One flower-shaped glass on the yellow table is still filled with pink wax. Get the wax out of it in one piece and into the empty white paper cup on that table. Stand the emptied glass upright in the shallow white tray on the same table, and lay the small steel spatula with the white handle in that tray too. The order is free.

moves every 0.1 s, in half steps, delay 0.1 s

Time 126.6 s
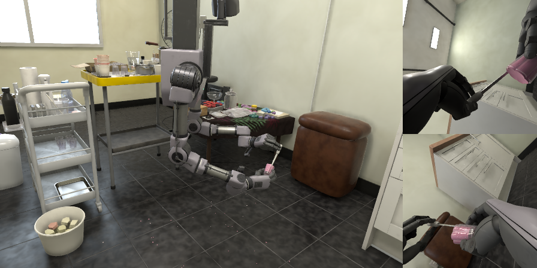C520 R591665566549493587587499451032t516524624i523571625m505571625r488543555l472540550e477629535 L607641587590520461513573567011t515468624i521442624m505443625r488457556l472460551e491629642

Ri501487497m499486495l500500501
Ri501487497m499486495 L500500500500502500500
Ri501487497m499486495 Lm500515492
R502498501i501487497m499486495
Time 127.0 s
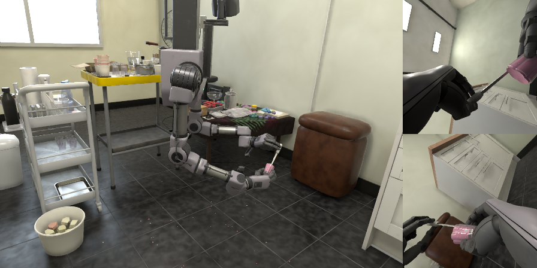C520 R591665566549493587587499451032t516524624i523571625m505571625r488543555l472540551e476629535 L606641587589518459516573567011t515468624i521442624m505443625r488457556l472460551e492629643

Ri501487497m499486495
Ri501487497m499486495
Rt503527492i501487497m499486495
R500500500502500501500i501487497m499486495
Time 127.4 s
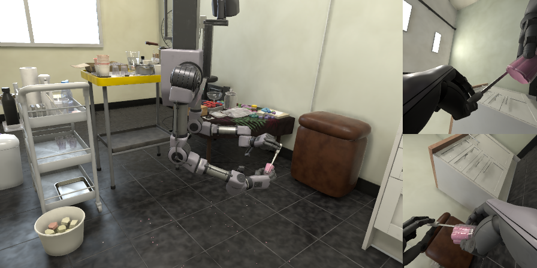C520 R591665566549493587587499451032t516524624i523571625m505571625r488543555l472540551e477629535 L606641587589518459516573567011t515468624i521442624m505443625r488457556l472460551e492629643

R497498500506502502500i501487497m499486495 L495494496499508492500
R494494501512502504500t503527491i501487497m499486495 L489488491499518482500
R493492502516502502500i501487497m499486495 L486484489498526476500
R493490502518504504500i501487497m499486495 L486484489498528473500
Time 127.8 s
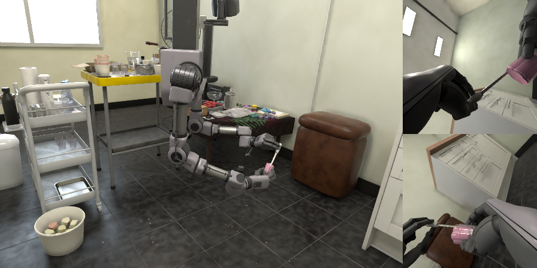C520 R590664566550490586587503450032t516524624i523571625m505571625r488543555l472540551e476629535 L605640586588513454524572566011t515468624i521442624m505443625r488457556l472460551e494629644

R492490501519504505500t502527491i501487497m499486495 L487486487497530475500
R490490500519504505500i501487497m499486495 L487488487497532478500
R490490500520502503500i501487497m499486495 L487490487499532479500
R492490501520502503500i501487497m499486495 L487490487499530482500
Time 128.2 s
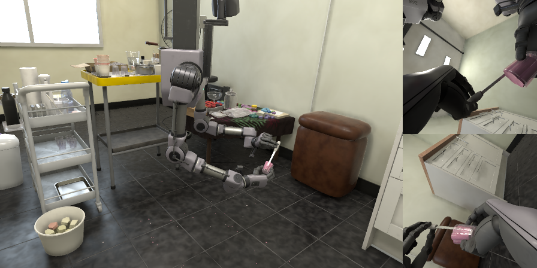C520 R588662566552480583585512449032t515524624i523571625m505571625r488543555l472540551e473629537 L602636583577497436550566556011t515468624i521442624m505443625r488457556l472460551e503629646

R492490501520504503500t504527491i501487497m499486495 L488490486500530484500
R489490501520504503500i501487497m499486495 L488488486501528488500
R489490501519504505500i501487497m499486495 L490488487505524491500
R490490503519504505500i501487497m499486495 L490488487508520493500
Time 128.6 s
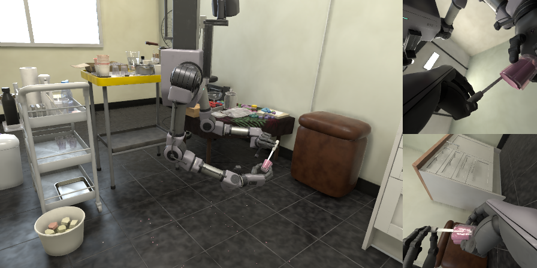C520 R587659566555470578584522450032t515524624i523571625m505571625r488543555l472540551e471628538 L598634579561489422568559544011t515468624i521443624m505443625r488457556l472460551e512628645

R492490501518504504500i501487497m499486495 L491488488510514497500
R494492501512502501500i501487497m499486495 L493486489510504500500
R497494500506502499500i501487497m499486495 L493488492510490503500
R497496500497502498500i501487497m499486495 L492490497512480504500
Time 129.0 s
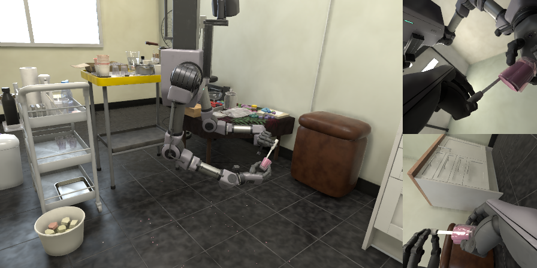C520 R585657566558462573582530450032t515524624i523571625m505571625r488543555l472540551e468627540 L596631577553492416573554541011t515468624i521443624m505443625r488457556l472460551e514628644

R497498500492502497500i501487497m499486495 L492492501512474507500
R497500500492502497500i501487497m499486495 L492492504511472509500
R500500500492502497500i501487497m499486495 L495492503509472507500
R501498498492502497500i501487497m499486495 L498492503509472507500
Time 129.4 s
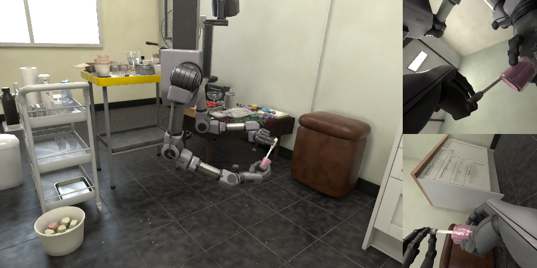C520 R584657566558464573582526448032t515524624i523571625m505571625r488543555l472540551e468627540 L595630577568503427561553559011t515468624i521443624m505443625r488457556l472460551e500629644

R502498497492502497500i501487497m499486495 L499492504510472510500
R501498498492502497500i501487497m499486495 L498492503509472512500
R500500500492502497500i501487497m499486495 L498492503507472511500
R500498500492502497500i501487497m499486495 L498492503507472511500
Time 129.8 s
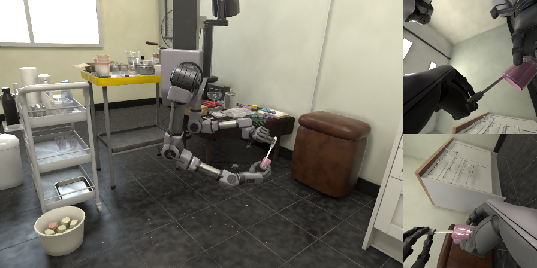C520 R585657566558466574581521446032t515524624i523571625m505571625r488543555l472540551e468628540 L596629578579512440547552572010t515468624i521443624m505443624r488457556l472460551e491629640

R500498500492502497500i501487497m499486495 L499492504508474509500
R501498498494502498500i501487497m499486495 L499492504507478508500
R501500498496502499500i501487497m499486495 L502492504503486505500
Ri501487497m499486495 L503494502
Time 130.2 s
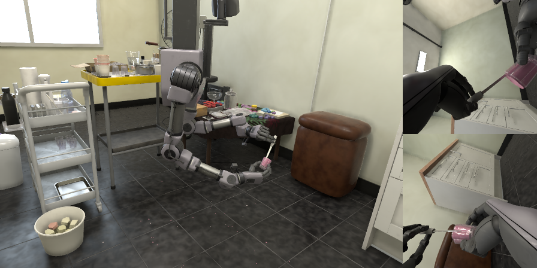C520 R585656566558468575581517444032t515524624i523571625m505571625r488543555l472540551e468628540 L596627580588520456529550581010t515468624i521442624m505443624r488457556l472460551e481628629

Ri501487497m499486495 L505496504
Ri501487497m499486495
Ri501487497m499486495
Ri501487497m499486495
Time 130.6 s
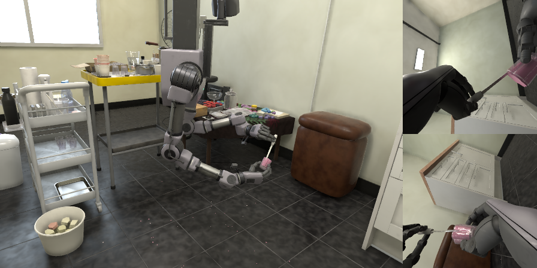C520 R585656566559469575581516443032t515524624i523571625m505571625r488543555l472540551e468628540 L596626581589521458527550582010t516468624i521442624m505444624r488457556l472460551e481628628

Ri501487497m499486495
Ri501487497m499486495
R503500502497500500500i501487497m499486495 L504504501497506500500
R511504506491502498500i501487497m499486495 L518512504490518500500
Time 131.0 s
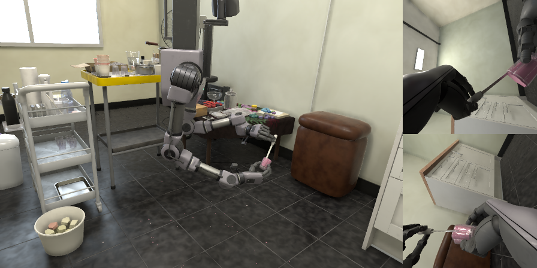C520 R585657566559469575581516443032t515524624i523571625m505571625r488543555l472540551e468628540 L596627580588521458527551582010t515468624i521443624m505443624r488457556l472460551e482628629

R518510506485502496500i501487497m499486495 L531518512487526500500
R524512508482502496500i501487497m499486495 L541522519486522502500
R527514508480502497500i501487497m499486495 L544524519487510507500
R523516506478502496500i501487497m499486495 L539528512490498513500
